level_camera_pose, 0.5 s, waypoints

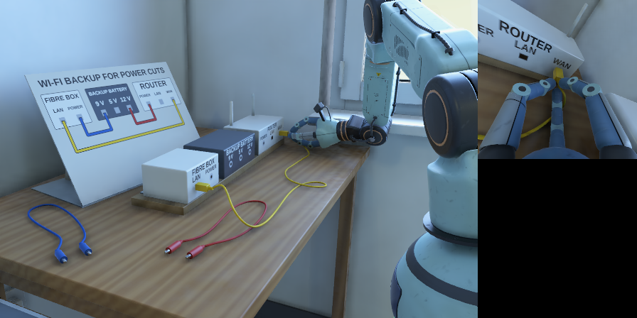R 170 318 1290, -80 21 56, 58 1 81, 8, tips 0 -12 146, 10 6 147, -11 6 147. Base. Camera 1144, 0 29 96, 100 0 0
R542579572420521556558501581008t500500500i500500500m500500500 B500500500

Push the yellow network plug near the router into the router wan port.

R543579572420521556558501581017t500496500i503502500m495504499
